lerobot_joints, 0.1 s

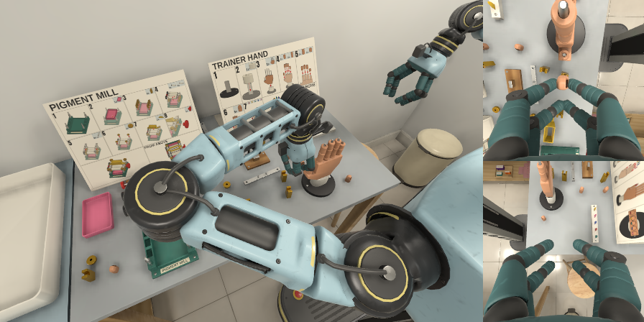R joints 90 79 -72 115 -59 87 -140, 403 -242 237, 1 50 -87, 100 -2 0, 26, tips 18 -21 131, 19 21 131, -19 21 131, -19 -21 131. L joints 109 54 -99 131 -78 80 -104, 356 125 162, 3 -13 -99, -100 0 -3, 11, tips 19 12 130, 19 -15 130, -19 -5 130, -19 5 130. Torso joints 667. Base. Camera 60 401 676, 57 -23 -79, -41 -91 -3
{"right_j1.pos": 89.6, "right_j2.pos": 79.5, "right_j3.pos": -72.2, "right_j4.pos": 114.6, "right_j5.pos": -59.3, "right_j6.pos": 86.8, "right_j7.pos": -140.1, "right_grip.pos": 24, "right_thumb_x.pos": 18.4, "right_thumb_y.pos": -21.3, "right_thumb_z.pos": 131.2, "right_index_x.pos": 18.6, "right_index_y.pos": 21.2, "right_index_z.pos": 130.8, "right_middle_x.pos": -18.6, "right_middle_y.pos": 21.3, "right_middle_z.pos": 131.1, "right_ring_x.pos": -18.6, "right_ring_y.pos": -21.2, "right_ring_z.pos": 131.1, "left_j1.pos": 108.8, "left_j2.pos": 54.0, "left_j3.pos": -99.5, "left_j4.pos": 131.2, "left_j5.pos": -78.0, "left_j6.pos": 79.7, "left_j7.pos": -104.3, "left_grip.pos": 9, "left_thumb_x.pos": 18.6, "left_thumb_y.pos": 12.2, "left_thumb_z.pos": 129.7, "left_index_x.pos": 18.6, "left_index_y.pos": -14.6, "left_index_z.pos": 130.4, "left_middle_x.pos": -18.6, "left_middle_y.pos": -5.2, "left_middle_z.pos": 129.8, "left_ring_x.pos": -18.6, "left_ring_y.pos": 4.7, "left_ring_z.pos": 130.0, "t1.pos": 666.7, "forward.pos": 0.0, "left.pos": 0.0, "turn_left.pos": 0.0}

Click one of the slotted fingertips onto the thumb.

{"right_j1.pos": 89.5, "right_j2.pos": 79.5, "right_j3.pos": -72.3, "right_j4.pos": 114.6, "right_j5.pos": -59.3, "right_j6.pos": 86.7, "right_j7.pos": -140.2, "right_grip.pos": 24, "right_thumb_x.pos": 18.4, "right_thumb_y.pos": -21.2, "right_thumb_z.pos": 131.4, "right_index_x.pos": 18.6, "right_index_y.pos": 21.3, "right_index_z.pos": 130.8, "right_middle_x.pos": -18.6, "right_middle_y.pos": 21.1, "right_middle_z.pos": 131.2, "right_ring_x.pos": -18.6, "right_ring_y.pos": -21.4, "right_ring_z.pos": 131.2, "left_j1.pos": 108.7, "left_j2.pos": 50.3, "left_j3.pos": -99.8, "left_j4.pos": 130.1, "left_j5.pos": -78.2, "left_j6.pos": 78.6, "left_j7.pos": -102.4, "left_grip.pos": 0, "left_thumb_x.pos": 18.6, "left_thumb_y.pos": -5.0, "left_thumb_z.pos": 121.7, "left_index_x.pos": 18.6, "left_index_y.pos": 16.2, "left_index_z.pos": 112.5, "left_middle_x.pos": -18.6, "left_middle_y.pos": 21.4, "left_middle_z.pos": 112.0, "left_ring_x.pos": -18.6, "left_ring_y.pos": -22.7, "left_ring_z.pos": 111.7, "t1.pos": 666.9, "forward.pos": 0.1, "left.pos": -0.1, "turn_left.pos": 0.0}
